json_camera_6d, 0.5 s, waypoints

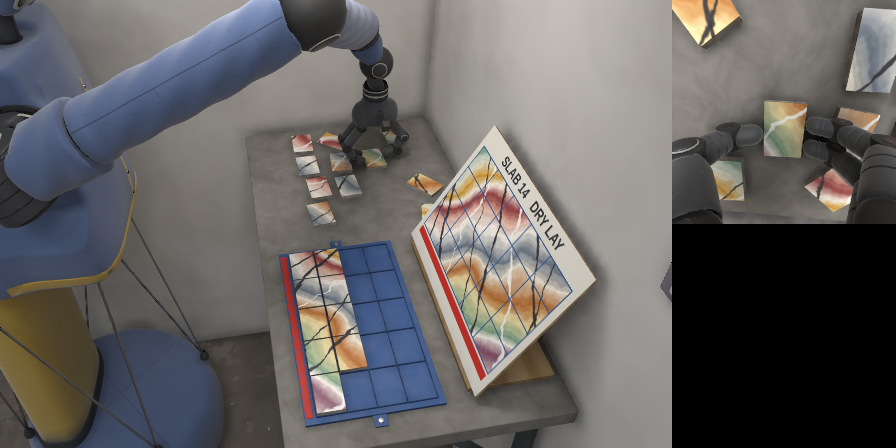R 94 -167 1633, 1 74 67, -97 17 -16, 48, tips 0 -36 159, 15 35 160, -15 35 160. Base. Camera 1810, -1 -75 -66
{"arm": {"position": [0.094, -0.167, 1.633], "rotation": [0.232, 0.650, -0.724, -0.973, 0.166, -0.163], "gripper": 0.048, "thumb": [0.000, -0.036, 0.159], "index": [0.015, 0.035, 0.160], "middle": [-0.015, 0.035, 0.160]}, "base": [0.000, 0.000, 0.000]}

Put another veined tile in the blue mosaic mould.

{"arm": {"position": [0.094, -0.167, 1.632], "rotation": [0.220, 0.655, -0.723, -0.976, 0.153, -0.158], "gripper": 0.039, "thumb": [0.000, -0.031, 0.159], "index": [0.015, 0.030, 0.160], "middle": [-0.015, 0.030, 0.160]}, "base": [0.000, 0.000, 0.000]}
